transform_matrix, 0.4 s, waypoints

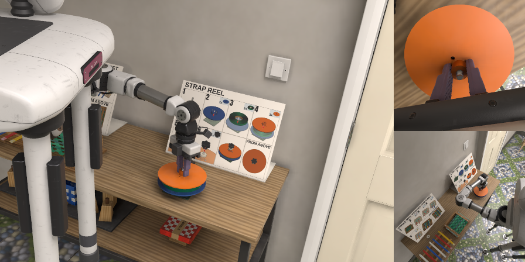R 447 -394 77, 0 -1 -100, -71 -70 1, 23. Base. Camera -842 -458 872, 90 2 -44, 7 -99 9
matrix: 0.702 -0.712 -0.004 0.447 -0.712 -0.702 -0.006 -0.394 0.001 0.007 -1.000 0.077; gripper: 0.023
base: 0.000 0.000 0.000

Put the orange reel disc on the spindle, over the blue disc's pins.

matrix: 0.702 -0.712 -0.004 0.447 -0.712 -0.702 -0.006 -0.394 0.001 0.007 -1.000 0.067; gripper: 0.012
